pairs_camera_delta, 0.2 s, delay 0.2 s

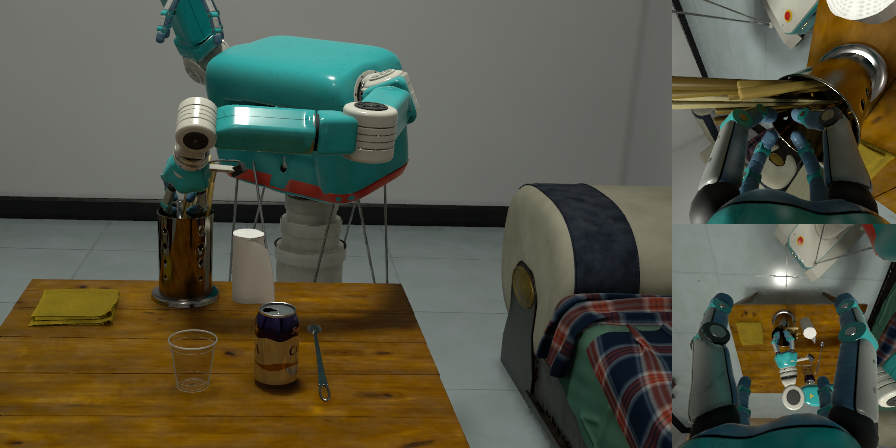R -272 -353 1751, -4 96 28, 76 21 -61, 126, tips 0 -73 123, 72 0 123, 0 72 123, -72 0 123. L -279 -39 1696, -24 58 78, 75 62 -23, 26, tips 0 20 123, 19 0 123, 0 -19 123, -21 0 124. Camera 1185, 4 -96 -28

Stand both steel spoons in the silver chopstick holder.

R: position x=+0 y=+0 z=+0 rotation rx=+0.0 ry=+0.0 rz=+0.0 | L: position x=+3 y=-7 z=-8 grip=+10 thumb thumb_x=+0 thumb_y=+6 thumb_z=+0 index index_x=+6 index_y=+0 index_z=+0 middle middle_x=+0 middle_y=-6 middle_z=+0 ring ring_x=-6 ring_y=+0 ring_z=+0
